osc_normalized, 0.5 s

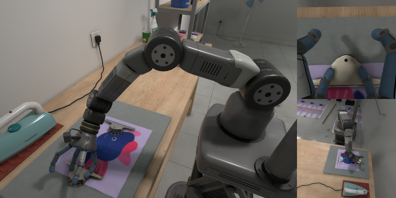R 459 307 71, 0 74 -67, 70 -48 -53, 84, tips 0 -59 123, 58 0 123, 0 39 124, -41 0 124. Camera 140 502 585, 30 -74 -60, -92 -40 3

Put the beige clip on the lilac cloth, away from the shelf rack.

[0.001, -0.002, 0.069, 0.000, 0.000, 0.000, -0.57, 0.000, -0.030, -0.003, 0.043, 0.000, 0.000, 0.006, 0.131, 0.000, -0.123, 0.000, 0.001]
